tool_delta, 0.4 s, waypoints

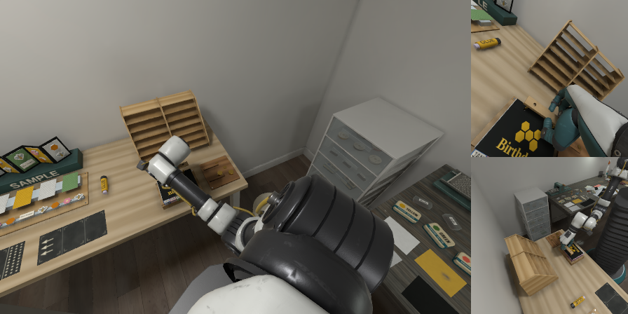R -244 618 489, 0 100 0, -51 0 86, 6, tips 18 31 107, 18 60 109, 6 45 63, -10 43 56, -22 42 51. Base. Head -55 48. Camera 710, 0 74 67, 100 0 0

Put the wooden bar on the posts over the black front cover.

R505502500500500507494t500504498i501493496m500500500r500500500l500500500 B500500500
